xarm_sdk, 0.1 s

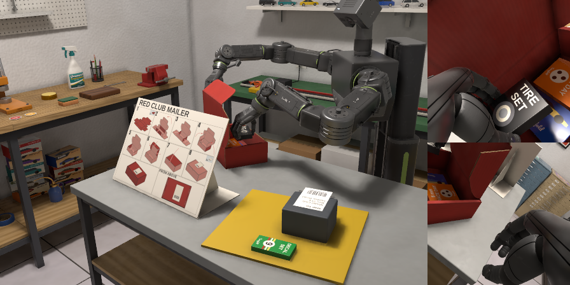R 608 -207 161, -7 14 -99, 62 78 7, 19, tips 13 23 105, 18 55 105, 3 55 105, -10 56 102, -23 58 92. L 519 161 112, 1 -23 -97, -100 -10 1, 44, tips 13 -9 105, 17 -65 105, 3 -66 106, -11 -65 102, -23 -61 92. Base. Camera 613 1641 645, 1 -93 -36, -100 0 -4
right.set_servo_cartesian([608.3, -207.5, 161.3, 176.0, -8.1, 142.4])
right.set_gripper_position(204)
right.move_thumb(13.0, 23.3, 104.6)
right.move_index(17.8, 55.5, 105.1)
right.move_middle(2.8, 55.1, 104.7)
right.move_ring(-10.2, 56.0, 102.2)
right.move_little(-22.7, 58.0, 91.8)
left.set_servo_cartesian([518.5, 161.0, 112.0, 179.3, -13.1, -84.4])
left.set_gripper_position(463)
left.move_thumb(12.6, -9.0, 104.7)
left.move_index(17.3, -65.4, 105.5)
left.move_middle(3.5, -65.6, 105.5)
left.move_ring(-10.9, -65.1, 102.3)
left.move_little(-22.6, -60.6, 91.7)
base.move(0.0, 0.0, 0.0)

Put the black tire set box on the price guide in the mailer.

right.set_servo_cartesian([608.1, -207.8, 161.4, 175.9, -8.1, 142.4])
right.move_thumb(13.5, 23.7, 104.1)
right.move_index(18.4, 55.7, 105.1)
right.move_middle(3.1, 55.0, 104.5)
right.move_little(-22.6, 58.7, 91.1)
left.set_servo_cartesian([540.4, 138.4, 79.4, 180.7, -8.1, -77.6])
left.set_gripper_position(310)
left.move_thumb(14.0, -38.0, 98.6)
left.move_index(16.7, -49.0, 102.1)
left.move_middle(3.2, -58.3, 103.8)
left.move_ring(-10.5, -60.8, 101.8)
left.move_little(-22.7, -60.4, 91.7)
